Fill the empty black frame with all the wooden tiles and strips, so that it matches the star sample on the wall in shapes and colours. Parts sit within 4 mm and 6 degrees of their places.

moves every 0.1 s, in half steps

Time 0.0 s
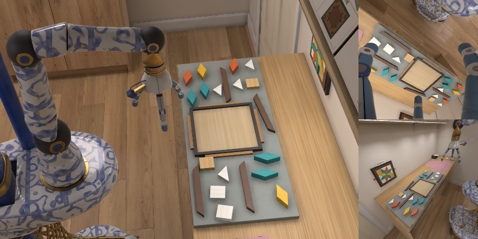C545 R471771534500600500482500598142t500418647i571541647m429541647e391700521

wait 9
R501502503
R507510514t500506500i495497500m505497500
R514518526t500512500i490494500m510494500
R511514520t500511500i490494500m510494500
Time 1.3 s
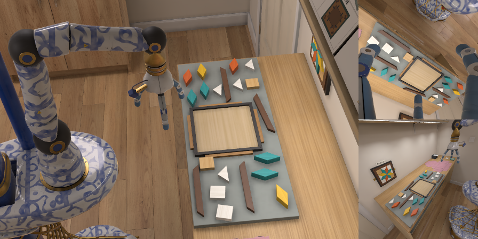C545 R472773537500600500482500598135t500424647i565538647m435538647e393700522

R504506508t500509499i491495499m509495499
Rt500506500i491495500m509495500
Rt500505500i490495500m510495500
Rt500506500i490494500m510494500
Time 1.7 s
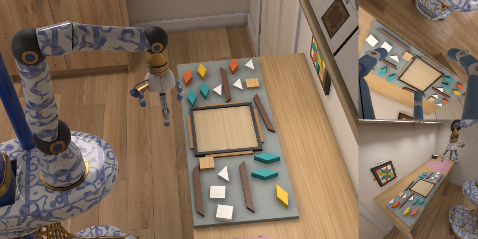C545 R473774538500600500482500598110t500435647i554531647m446531647e393700522

Rt500507500i490494500m510494500 B503503499
Rt500508500i490494500m510494500 B509510497
Rt500508500i490494499m510494499 B518520493
Rt500508500i490494495m510494495 B526528490
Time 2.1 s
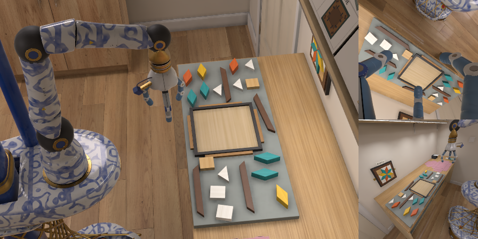C545 R475774541500600500483500599085t500444647i542524647m458524647e396700527

Rt500508500i490494491m510494491 B534536488
Rt500509500i489494487m511494487 B538541486
Rt500510496i490494490m510494490 B543546484
Rt500512492i496498495m503498495 B546549483
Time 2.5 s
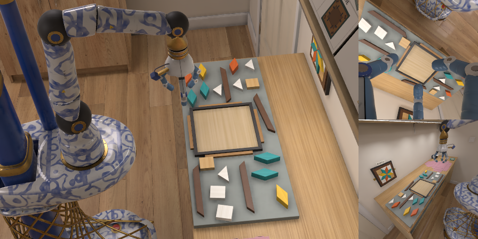C545 R487774554500600500486500599060t500453647i529517636m471517636e409700545

Rt500511489i497498499m503498499 B545548484
R498498499t500512490i498499500m502499500 B544547484
Rt500510496i496497498m505498498 B540543486
Rt500496504i499499500m501500500 B536538487
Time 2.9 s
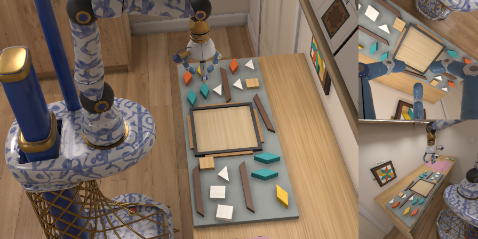C545 R505774574500600500491500600041t500470634i524514633m476514633e425700566

Rt500496501m501500500 B528530490
Rt500500497 B520522493
Rt500505495 B512514496
Rt500505497
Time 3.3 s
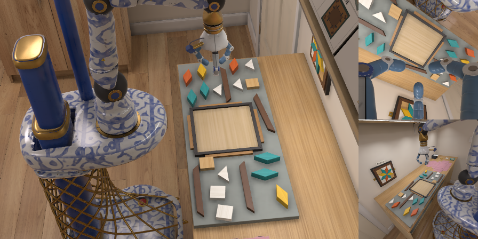C545 R513774582500600500494500600042t500468635i524514633m476514633e433700576

Rt500501499i499500499m501499499
Rt500502500i500500499m500499500
hold
hold
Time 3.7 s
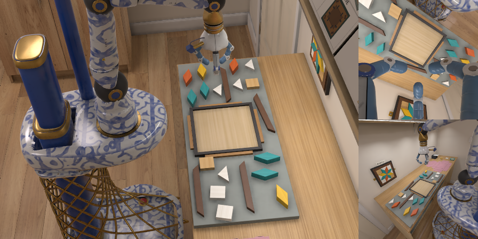C545 R514774582500600500494500600039t500472633i524514632m477513632e433700576

hold
hold
R504502498500504500500i500500501m500501500
R511508491500516500500
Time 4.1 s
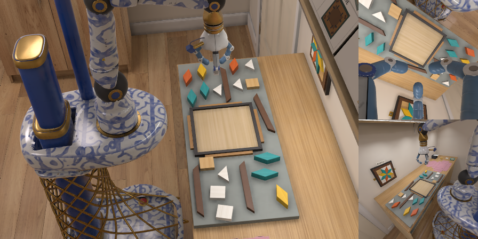C545 R514774582500600500495500600039t500472633i524514632m476513632e433700576

R522518481498532499500
R533528469497548498500
R544540457496564499500
R551552443497580498500
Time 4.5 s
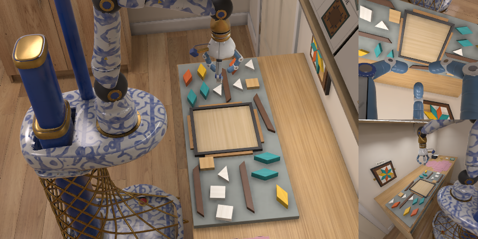C545 R519779577500600498521502598039t500472633i524514633m477514633e440701578

R554562431495594497500e567514495
R552572417496604495500e573518482
R549582403498612496500e575524471
R543588398499614494500e575530464
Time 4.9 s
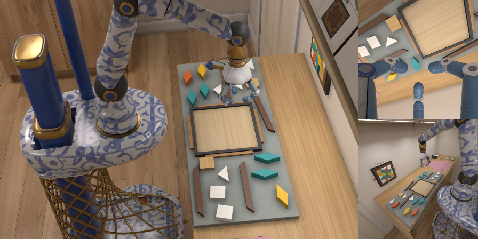C545 R531795559499600496585503553039t500472633i524514633m476514633e456705575

R533594392499616494500e570534453
R523596388499616494500e564536445
R513596393501612496500e556538439
R503588403502602494500e543538437
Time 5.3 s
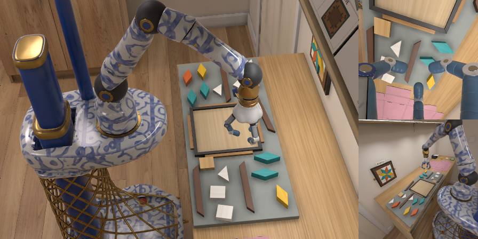C545 R536812539498600497598502482039t500472633i524514633m476514633e471713564

R495580412502590494500e530536438
R491570424501578496500e522532443
R490556440501564496500e515526452
R490542457502546497500e509518465
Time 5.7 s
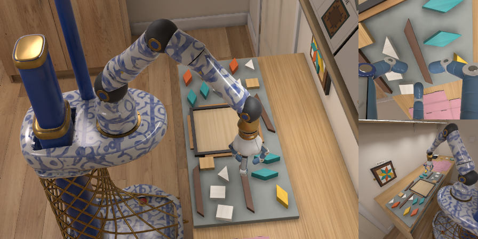C545 R535829522499600499569500428039t500472633i524514633m476514633e477720552

R492524476501528498500e504510481
hold
hold
hold
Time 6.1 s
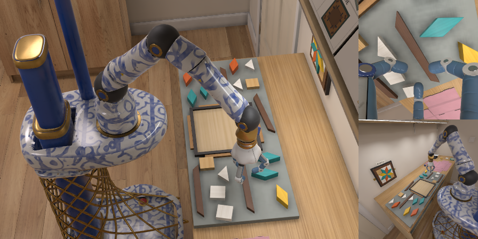C545 R534833517500600500556500417039t500472633i524514633m476514633e477721550

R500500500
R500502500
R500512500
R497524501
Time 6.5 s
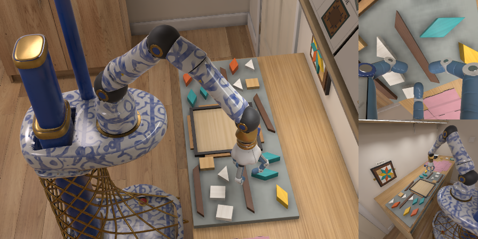C545 R534835517500600500556500417039t500472633i524514633m476514633e478722549

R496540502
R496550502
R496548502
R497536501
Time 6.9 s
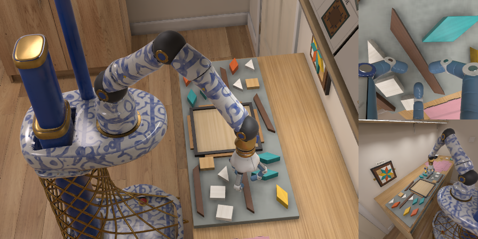C545 R533844518499600500556500417039t500472633i524514633m476514633e481726548

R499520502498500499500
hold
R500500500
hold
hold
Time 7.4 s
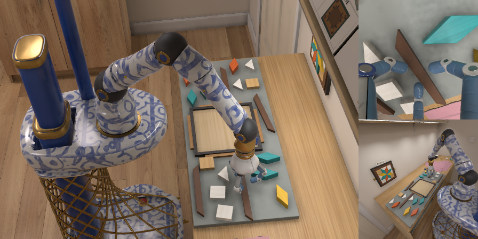C545 R533846518500600499556500417039t500472633i524514633m476514633e482727547

R498498496
R498498489
R494498477
R492500466
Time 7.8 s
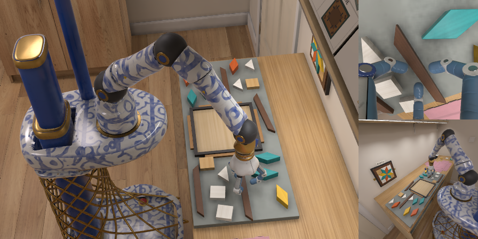C545 R532846516500600499556500417039t500472633i524514633m476514633e482727546

R493502468
R496506478
hold
R499502497
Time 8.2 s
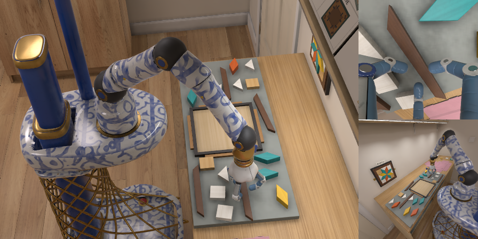C545 R531847510500600500556500417039t500472633i524514633m476514633e481728543

hold
hold
R500506500500502500500
R497512501
R497514501
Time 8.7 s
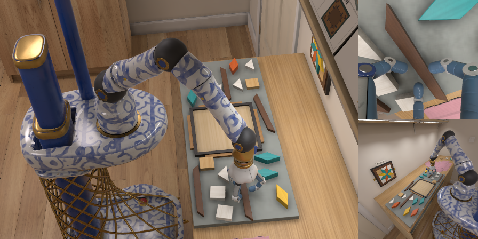C545 R531848510500600499555500417039t500472633i524514633m476514633e482729543

R500512500
R500508500
hold
hold
hold
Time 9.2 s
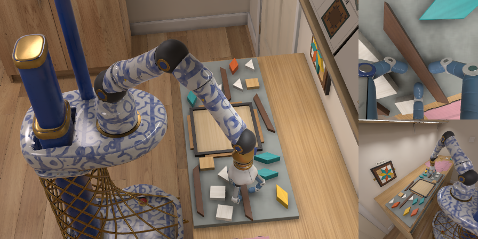C545 R531850510500600499555500417039t500472633i524514633m476514633e483730543

Rt500503500i497499500m502498500
Rt500505500i495498500m504497500
Ri495497500
Rt500504500i495497500m504497500
Rt500503500i496497500m504497500
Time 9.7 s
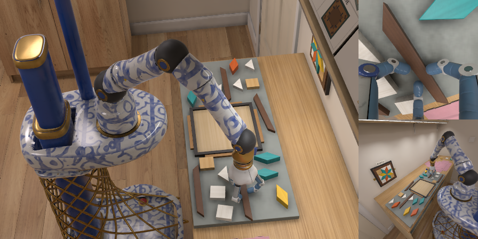C545 R531850510500600499555500417030t500477633i520512633m480512633e483730543

Rt500503499i500500499
Rt500500499i498499499m501500500
Rt500502498i495497497m503499498
R500498500t500502498i494496497m504499497
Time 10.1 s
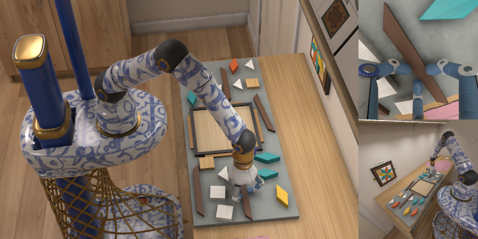C545 R531850510500600499555500417027t500478633i519511633m482509633e483730543

R500490500
R501480503
R501466513
R503456528m503500499
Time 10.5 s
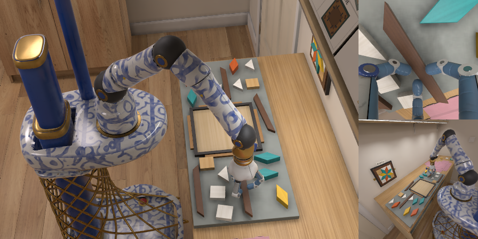C545 R531845512500600499555500417025t500479632i519511633m483508631e481727544

R509454554
R514462579
R515478602
R517490613
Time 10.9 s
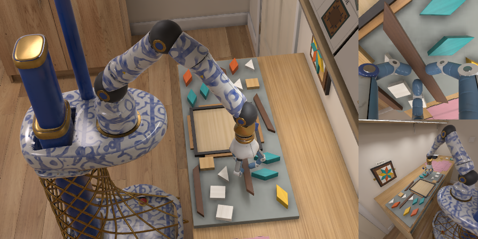C545 R534838530500600499555499417025t500479632i519511633m483508631e479721554

R518496619
R519498622
R519500622
R517500621502500501500
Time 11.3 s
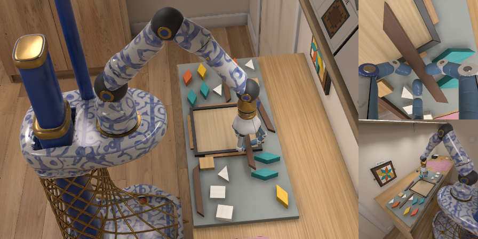C545 R538838555500600499555499417025t500479632i519511633m483508631e480719567

R517504621t500501499i493496496m503501499
R517508618
R516516608e517514543
R514524594
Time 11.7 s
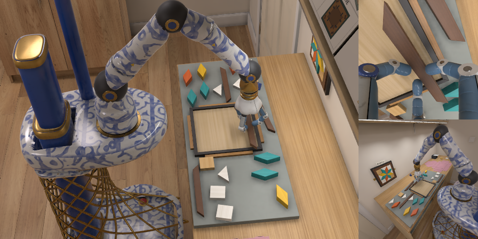C545 R542840579499600499555500416025t500479632i519511633m483508631e483721578

R511524566
R505520542
R502510518
hold
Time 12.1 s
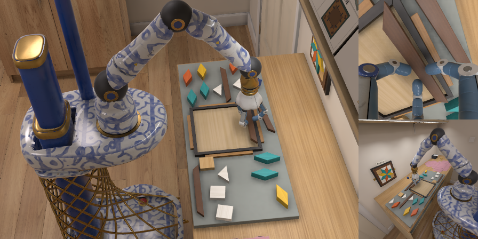C545 R543844586499600499555500416025t500479632i519511633m483508631e486723582

hold
hold
R500502500
R501504498499500497500
R501506498499498494500
